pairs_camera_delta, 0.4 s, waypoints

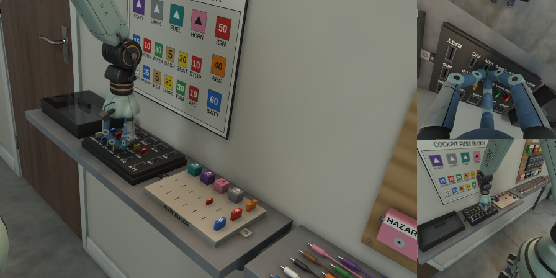R -237 13 1027, -10 89 44, -70 -38 61, 0, tips 0 -9 145, 5 6 144, -5 6 144. Base. Camera 552, 11 -89 -44

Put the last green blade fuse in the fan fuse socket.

position x=-1 y=+7 z=+4 rotation rx=+0.2 ry=-0.9 rz=-0.1 grip=+24 thumb thumb_x=+0 thumb_y=+23 thumb_z=-15 index index_x=-24 index_y=-17 index_z=-22 middle middle_x=+25 middle_y=-18 middle_z=-23 | base forward=+0 left=+0 turn_left=+0.0
